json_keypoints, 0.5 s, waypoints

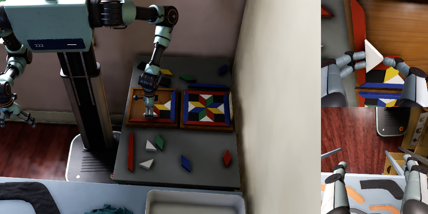R 261 -244 170, 0 0 -100, 0 100 0, 126, tips 0 -75 146, 12 74 147, -12 74 147. L 115 378 51, 0 -1 -100, -100 8 0, 34, tips 0 26 130, 12 -25 131, -12 -25 131. Base. Camera 1251 411 1402, -66 1 -75, 3 100 -1
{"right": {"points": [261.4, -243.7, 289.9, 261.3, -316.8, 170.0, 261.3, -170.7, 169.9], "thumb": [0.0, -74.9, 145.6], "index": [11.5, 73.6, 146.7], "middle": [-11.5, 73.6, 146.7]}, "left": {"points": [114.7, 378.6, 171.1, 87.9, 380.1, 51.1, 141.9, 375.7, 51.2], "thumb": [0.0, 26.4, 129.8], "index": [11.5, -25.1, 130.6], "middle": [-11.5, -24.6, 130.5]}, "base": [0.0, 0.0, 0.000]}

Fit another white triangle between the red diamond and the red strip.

{"right": {"points": [261.2, -243.9, 289.9, 261.1, -317.0, 170.0, 261.1, -170.9, 169.9]}, "left": {"points": [114.8, 377.7, 170.1, 95.4, 378.8, 50.0, 134.5, 374.9, 50.1], "thumb": [0.0, 21.4, 128.0], "index": [11.5, -20.9, 129.4], "middle": [-11.5, -20.5, 129.3]}, "base": [0.0, 0.1, 0.000]}
